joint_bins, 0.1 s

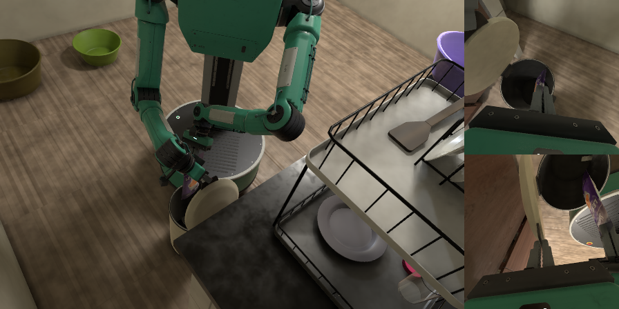R joints 21 3 -27 92 -130 99 77, 504 25 615, -19 57 -80, -67 -67 -32, 5. L joints 70 -2 -135 108 -161 80 115, 389 -53 531, 60 -12 -79, -38 -91 -15, 2. Torso joints 488. Camera 1120 54 1556, -62 4 -78, -11 98 14

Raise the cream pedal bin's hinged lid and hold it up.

128 128 128 128 128 128 128 16 125 130 126 116 126 114 125 0 127
